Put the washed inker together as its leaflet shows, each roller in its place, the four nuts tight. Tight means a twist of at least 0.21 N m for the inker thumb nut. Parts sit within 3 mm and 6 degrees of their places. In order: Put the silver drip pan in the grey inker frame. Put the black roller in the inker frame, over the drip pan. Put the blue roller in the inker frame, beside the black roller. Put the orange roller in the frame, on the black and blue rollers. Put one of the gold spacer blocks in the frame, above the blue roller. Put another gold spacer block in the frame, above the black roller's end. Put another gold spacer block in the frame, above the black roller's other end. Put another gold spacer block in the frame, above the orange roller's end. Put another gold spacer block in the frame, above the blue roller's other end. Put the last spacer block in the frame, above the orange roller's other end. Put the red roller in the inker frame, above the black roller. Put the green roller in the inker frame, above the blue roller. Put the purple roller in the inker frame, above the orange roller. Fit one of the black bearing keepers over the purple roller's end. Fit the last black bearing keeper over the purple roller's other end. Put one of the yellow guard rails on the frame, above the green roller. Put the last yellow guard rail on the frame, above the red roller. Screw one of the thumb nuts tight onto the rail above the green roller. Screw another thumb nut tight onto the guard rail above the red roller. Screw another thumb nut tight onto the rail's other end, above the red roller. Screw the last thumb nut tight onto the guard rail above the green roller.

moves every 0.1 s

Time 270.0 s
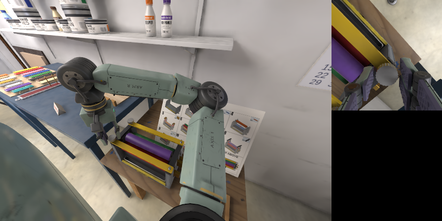C539 R448586317500600500411500454036e534550326 E532539

R500500500500441500500e499501500
R500500500500441500500e497507503
R500501500500444500500e498506503
R500500500501465500500
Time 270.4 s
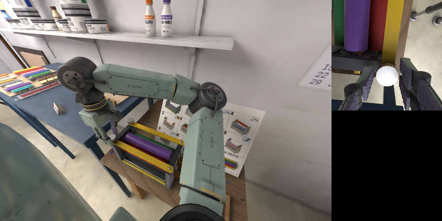C539 R448586317500600500477500403036e534551326 E532539

R500500499501487500500
hold
R500500500
R500500500500501500464
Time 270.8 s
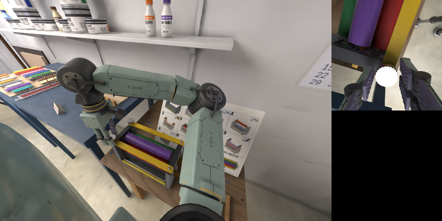C539 R448586317500600501488501401036e534551327 E532539

R500500500500503500500
R500500500500509500500
R500500500500528500500
R500500500499548500500
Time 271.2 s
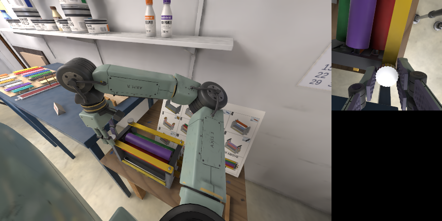C539 R448586317500600501469501405028e534549326 E532539

R500500500499556500500e508471485
R500500500500558500500e505479489
R500500500500559500500e502490494
R499500500500558500500e501498499
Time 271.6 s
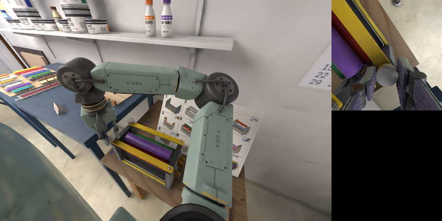C539 R448586317500600500413500451028e537541321 E532539

R499500501500558500500e499503502
R499500501500558500500e500498499
R499500501501558500500e500498499
R499500501501558500500e500501501
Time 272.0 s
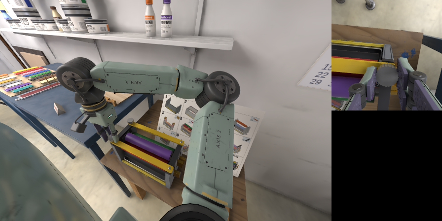C539 R448586317500600500410500544028e536540321 E532539

R499500501500558500500e500501501
R500500501500558500500e500500500
R500500501501559500500e500504502
R500500502501559500500e501498499
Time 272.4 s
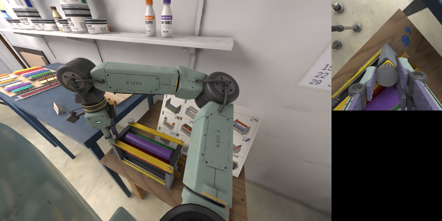C539 R448586317500600500476500597028e536541322 E532539

R500500502500558500500e501498499
R500500502500559500500e500501500
R500500502501558500500e501500500
R500500501501559500500e500500500
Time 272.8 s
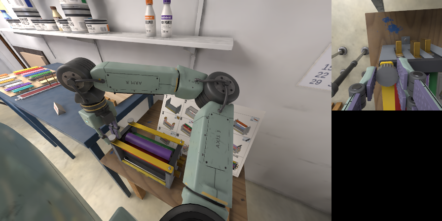C539 R448586317500600500557500582028e537540321 E532539

R501500501501559500500e500503502
R501500501500558500500e500501500
R501500501500558500500e500498499
R501500501500559500500e500499499
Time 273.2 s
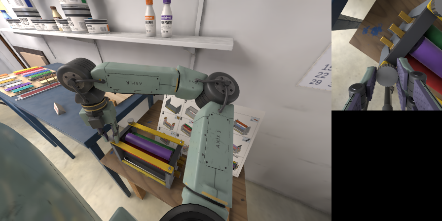C539 R448587317500600500600500508028e537541321 E532539

R501500501500558500500e500498499
R501500501500558500500e500499499
R501500500500558500500e501491494
R501500500500555500500e501494496
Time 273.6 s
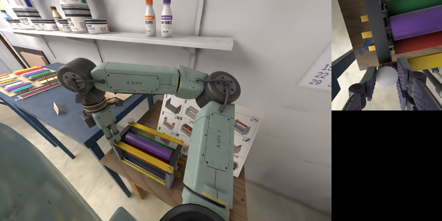C539 R448586317500600500572500430028e537539320 E532539

R501500500500535500500e500500500
R501500500500513500500
hold
hold
